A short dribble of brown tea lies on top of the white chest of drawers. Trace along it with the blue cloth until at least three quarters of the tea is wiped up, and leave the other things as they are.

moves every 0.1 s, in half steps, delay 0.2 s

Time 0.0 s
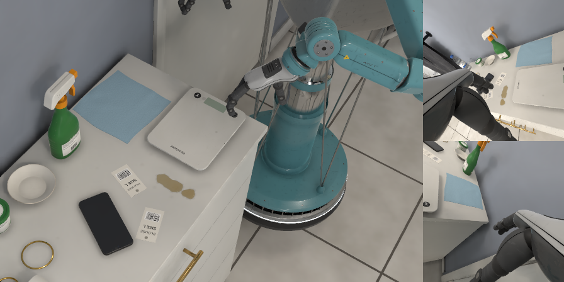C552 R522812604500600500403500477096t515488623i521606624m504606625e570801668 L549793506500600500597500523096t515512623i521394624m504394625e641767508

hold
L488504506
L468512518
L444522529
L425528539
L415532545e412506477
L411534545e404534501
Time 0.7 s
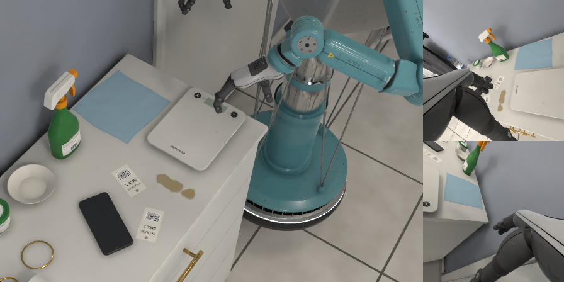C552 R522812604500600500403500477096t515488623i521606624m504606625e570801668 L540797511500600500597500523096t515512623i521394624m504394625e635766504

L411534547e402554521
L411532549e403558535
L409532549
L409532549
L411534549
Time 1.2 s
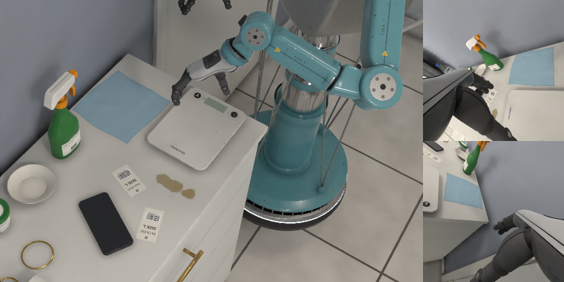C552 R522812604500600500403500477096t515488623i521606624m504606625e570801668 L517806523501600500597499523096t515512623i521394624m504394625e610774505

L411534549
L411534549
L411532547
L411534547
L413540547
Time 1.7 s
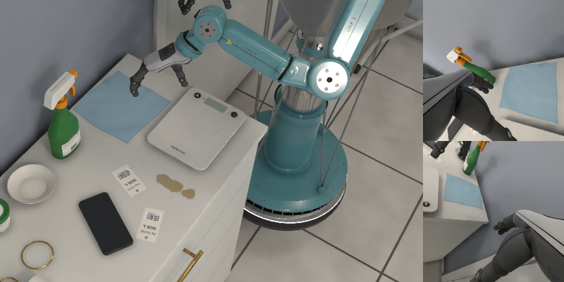C552 R522812604500600500403500477096t515488623i521606624m504606625e570801668 L492815536501600500597499523096t515512623i521394624m504394625e586783519

L423554543
L437570535
L460574521
L482566510
L496546504
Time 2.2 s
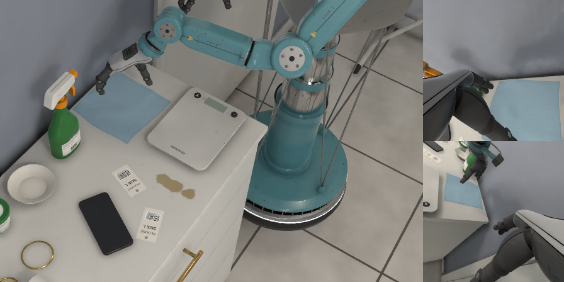C552 R522812604500600500403500477096t515488623i521606624m504606625e570801668 L472829547501600500597499523096t515512623i521394624m504394625e568783535

L500522502
hold
hold
L500502500
L500514498
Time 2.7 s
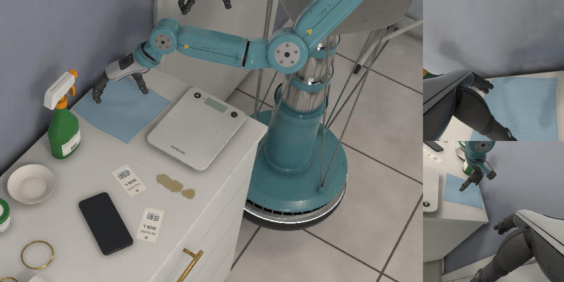C552 R522812604500600500403500477096t515488623i521606624m504606625e570801668 L471836547500600500597500523096t515512623i521394624m504394625e566783539

L498528500
L498532500
L500528500
L500522500
L500516500
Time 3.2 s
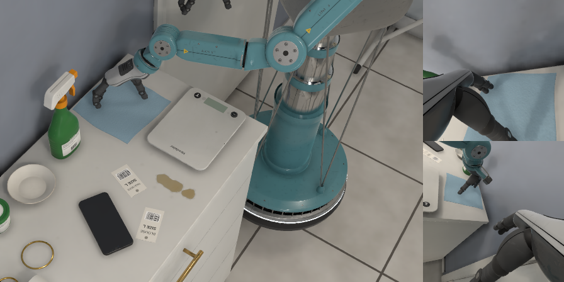C552 R522812604500600500403500477096t515488623i521606624m504606625e570801668 L471842547500600500597500523096t515512623i521394624m504394625e566784541

hold
L500504500
hold
hold
Lt500498501i500502501m500503500
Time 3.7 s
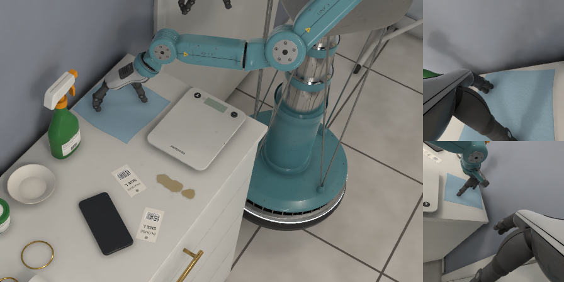C552 R522812604500600500403500477096t515488623i521606624m504606625e570801668 L470844547499600500597501523096t515512623i521394624m504394625e565784542

Lt500496501i500505501m500505500
Lm500506500
Lt500494501i500506501m500506501
Lt500493501i500505500m500506501
Li500505500m500506500
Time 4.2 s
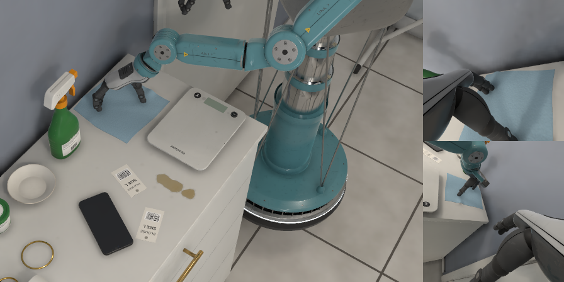C552 R522812604500600500403500477096t515488623i521606624m504606625e570801668 L470844547499600500597501523096t515509624i521399625m504397625e565784542

Lt500495500i500504500
Lt500496500i500504500m500505500
Lt500496500i500504500m500506501
Lt500495500i500504500m500506501
L502504500i500504500
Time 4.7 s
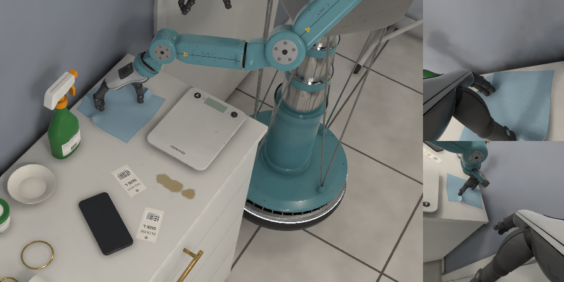C552 R522812604500600500403500477096t515488623i521606624m504606625e570801668 L470844547499600500597501523082t515501624i521407626m504403625e565784542

Lt500496500i500504500m500505500
Lt500496500i500504500m500505500
Lt500496500i500504500m500505500
Lt500496500i500504500m500505500
Lt500495500i500504500m500505500
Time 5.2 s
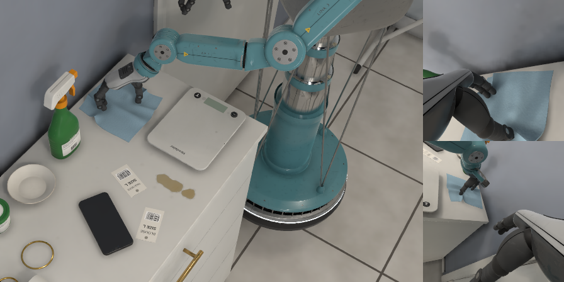C552 R522812604500600500403500477096t515488623i521606624m504606625e570801668 L470844547499600500597501523070t515496624i521413626m504409625e566784542

Li500505500m500505500
Lt500495500i500505500m500505500
Lt500495500i500505500m500505500
Li500505500m500505500
Lt500495500i500505500m500505500
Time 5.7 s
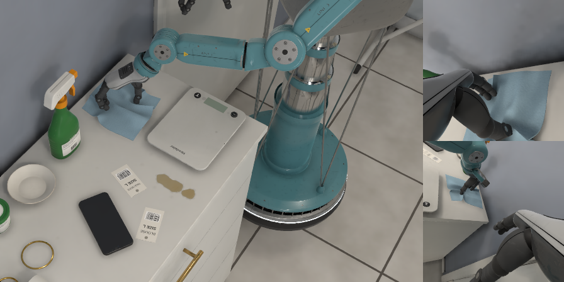C552 R522812604500600500403500477096t515488623i521606624m504606625e570801668 L470844547499600500597501523059t515491624i521418625m504416625e565784542

Li500505500m500505500
Lt500496500i500505500m500505500
Lt500496500i500505500m500505500
Lt500496500i500505500m500504500
Lt500496500i500505500m500505500
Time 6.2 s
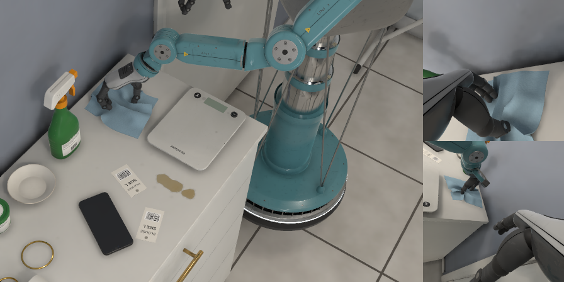C552 R522812604500600500403500477096t515488623i521606624m504606625e570801668 L470844547499600500597501523048t515486624i521424625m504423625e565784542

Lt500495500i500505500m500504500
Li500505500m500504500
Lt500495500i500505500m500504500
Lt500495500i500506500m500504500
Lt500495500i500506500m500504500
